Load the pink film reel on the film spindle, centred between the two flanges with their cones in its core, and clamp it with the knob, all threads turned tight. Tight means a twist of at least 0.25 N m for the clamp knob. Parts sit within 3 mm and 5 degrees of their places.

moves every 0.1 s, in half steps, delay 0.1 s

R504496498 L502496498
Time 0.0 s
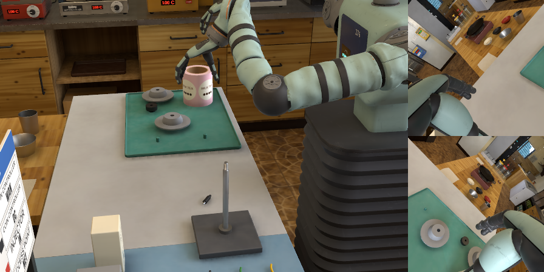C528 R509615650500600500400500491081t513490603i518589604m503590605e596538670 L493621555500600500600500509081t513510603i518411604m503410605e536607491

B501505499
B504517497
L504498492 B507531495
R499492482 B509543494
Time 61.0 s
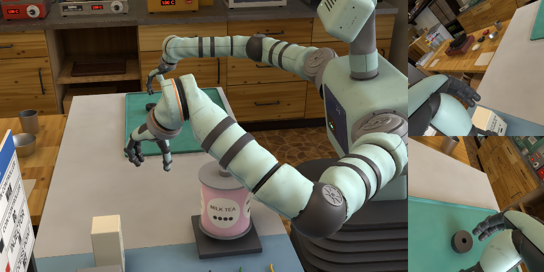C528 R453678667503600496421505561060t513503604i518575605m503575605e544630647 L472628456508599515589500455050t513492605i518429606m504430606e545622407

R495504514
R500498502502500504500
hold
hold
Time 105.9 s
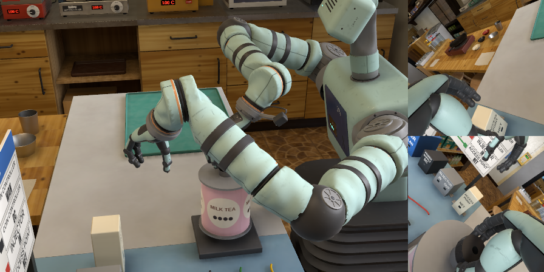C528 R510644483500600501404500471039t514514605i518566605m503567605e517595564 L472628455508598515589500455050t513492605i518430606m504430606e544622408

R500498506500402500500t500496500i500503500m500504500
R502498502500402500500i500503500
R504498502500402500500m500501500
R502498502500402500500t500498500i500500499e496576506
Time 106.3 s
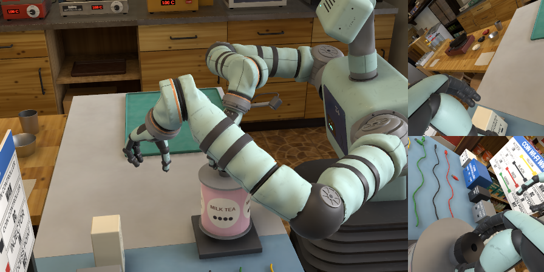C528 R511644484500600501456501410047t514511605i518570605m503571605e510619577 L472628455508599515589500455050t513492605i518430606m504430606e545622407

R500498504498400500500i500499500m500499500
R500498504500400500500t499499500
R500498504500402500500m500499500
R502498504500402500500e514510439
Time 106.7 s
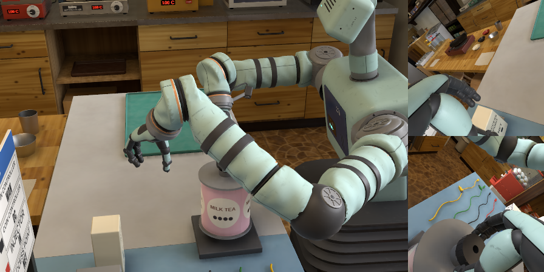C528 R510644485500600500521500402048t513510605i518570605m503570605e511627573 L472628455508599515589500455050t513492605i518429606m504430606e544622407

R502496502500402500500t500501500i500499500m500499500
R502496502500402500500t500505500i500495500m500495500
R502498504500402502500m500495500
R500498502500432504500i500495500m500495500
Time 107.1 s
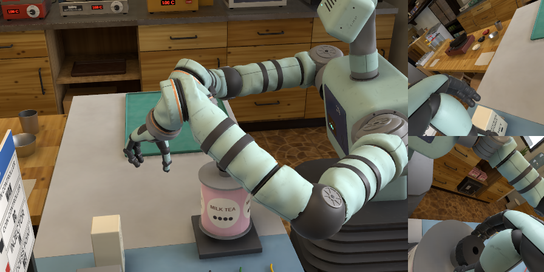C528 R510644485501600499583498444046t513510605i518568605m503568605e514625559 L472628455508599515589500455050t513492605i518429606m504430606e545622407

R500496502502474504500t500499500i500495500m500499500
R502496506502494502500t500501500i500498500m500499500
Rt501518496i500488497m500493498
Rt503533490i499479494m500488496
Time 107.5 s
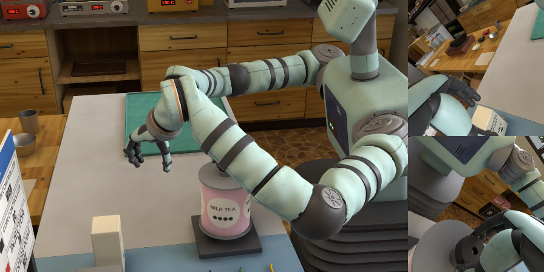C528 R510644485501600499596499472040t513512605i518564606m503566606e517621551 L472628455508599515589500455050t513492605i518429606m504430606e544622408

R502498502500502502500t504540484i499474491m501485495
R504496502500524502500t504538485m501485495
R504496502500556500500t504539484i499473491m501483495
R502496502500574500500
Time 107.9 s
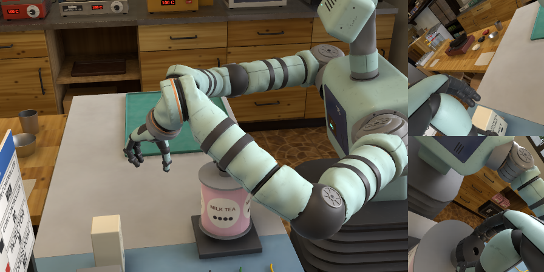C528 R510644485500600499594500465035t512516604i518562605m504565605e516622553 L472628455508599515589500455050t513492605i518429606m504430606e544622408

R502496502500578500500t507539483
R500498500498566500500
R498498500498550500500
R498496500500542500500t513540483m499482494
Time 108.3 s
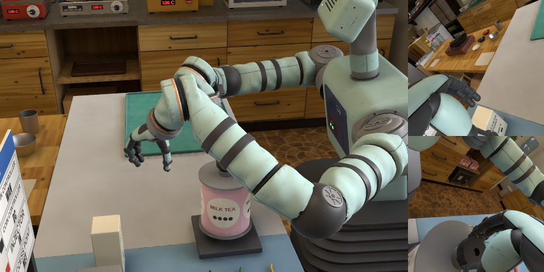C528 R511644485500600500560500420034t506516604i521560605m505565605e512628567 L472628455507599515589500455050t513492605i518429606m504430606e545622408

R498496500500540500500e496510522
R496498500498540500500t516540483
R496496500500542500500
R496496502500542500500t518540482
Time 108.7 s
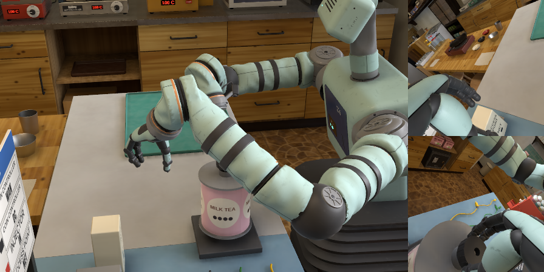C528 R511644485500600499535500406034t505516604i522560605m504565605e511629572 L472628455508599515589500455050t513492605i518429606m504430606e544622408

R496496502500540500500
R496496502500530500500t520540482
R496496502500516502500
Rt522540481i494475490m499481494
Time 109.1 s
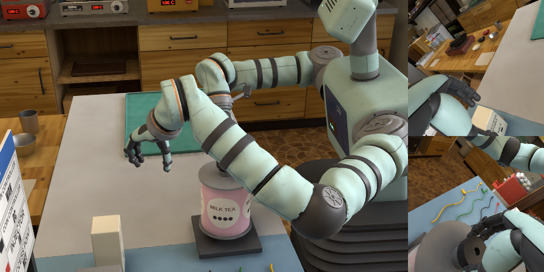C528 R511644484500600500514500401034t504517604i522560605m504566605e510627574 L472628455508599515589500455050t513492605i518429606m504430606e544622408

hold
Rt519539484i495475491m500483495
Rt511519496i500488497m501492498
Rt500501500i503499500m501501500
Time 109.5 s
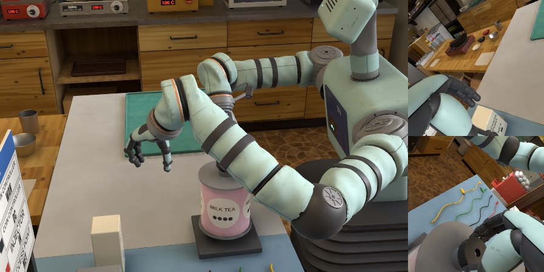C528 R512644484500600500514500401035t505516604i518561605m503565605e510627574 L472628455507599515589500455050t513492605i518429606m504430606e544622408

Rt499500500i502500500m501501500
Rt499499500i501501500m501502500
Rt500498500i500501500m501502500
Rt500496499i500503500m500503500
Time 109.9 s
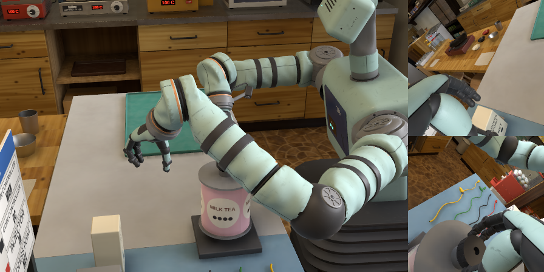C528 R511644484500600500512500401039t504514604i523563605m504568606e510627575 L472628455508599515589500455050t513492605i518429606m504430606e544622408

Rt504490500i499509500m500509500
R500498502500502500500t506490501i496514500m499510500
Rt507493501i495512500m499506500
Ri496504500m499501500
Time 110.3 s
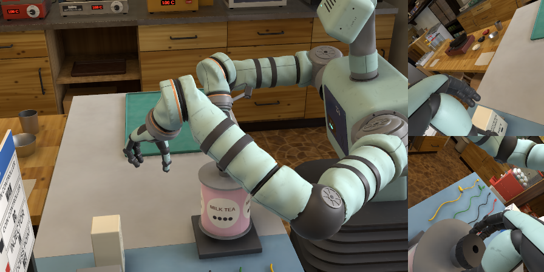C528 R510644484500600500511500401054t507507604i522571605m504575606e510627575 L472628455508599515589500455050t513492605i518430606m504430606e544622408

Rt503500500i498498500m500497500
Rt502501500m500496500
hold
Ri500499500
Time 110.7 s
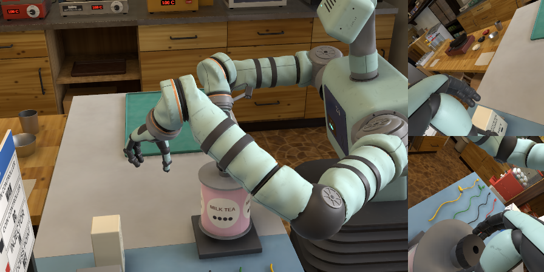C528 R511644484500600500511500401058t512504604i518575605m503575606e510627575 L472628455508599515589500455050t513492605i518429606m504430606e544622408

R502484504
R502464504
R504452528
R509448564
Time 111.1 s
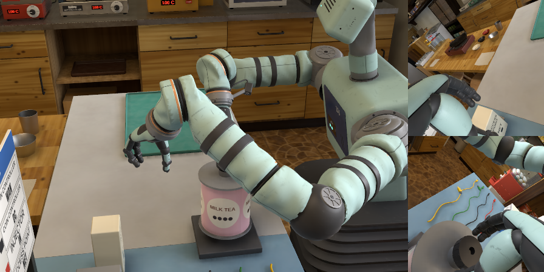C528 R511639485500600500511500401056t513505604i518574605m503573606e510623576 L472628455508599515589500455050t513492605i518429606m504430606e544622408

R510450589
R511458601
R512462605
R511464603e514492583
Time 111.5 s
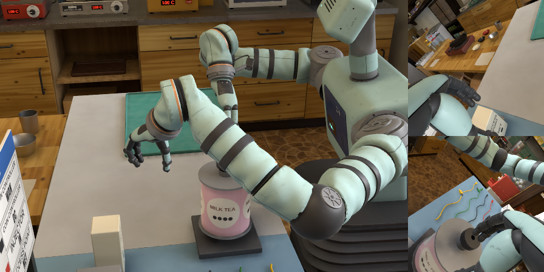C528 R512631502499600499511499401056t513505604i518574605m503573606e510619590 L472628455508599515589500455050t513492605i518430606m504430606e544622408

R510470585
R508478562
R505486536
R503492514
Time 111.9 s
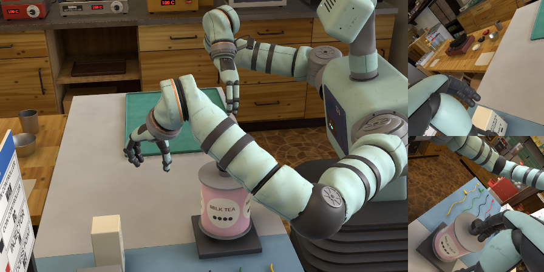C528 R514624521499600499511499401056t513505604i518574605m503573606e514617607 L472628455508599515589500455050t513492605i518429606m504430606e545622407

R502496504
hold
hold
hold
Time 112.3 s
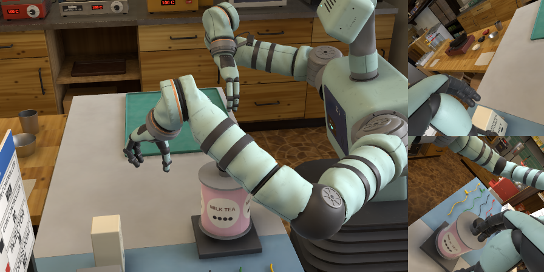C528 R514624522500600500511500401056t513505604i518574605m503573606e514616607 L472628455508599515589500455050t513492605i518430606m504430606e544622407

hold
hold
hold
hold
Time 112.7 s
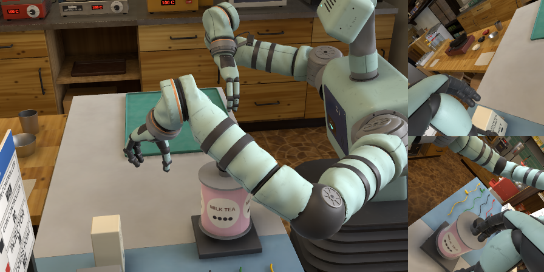C528 R514624522500600500511500401056t513505604i518574605m503573606e514616607 L472628455508599515589500455050t513492605i518429606m504430606e544622407

hold
hold
hold
hold
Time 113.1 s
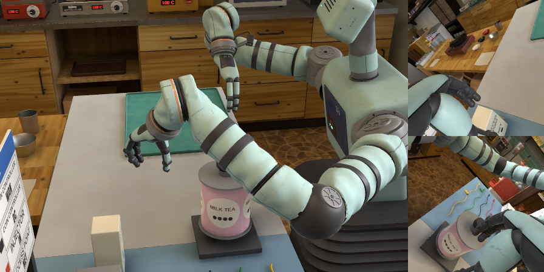C528 R514624522500600500511500401056t513505604i518574605m503573606e514616607 L472628455508599515589500455050t513492605i518430606m504430606e544622407

done
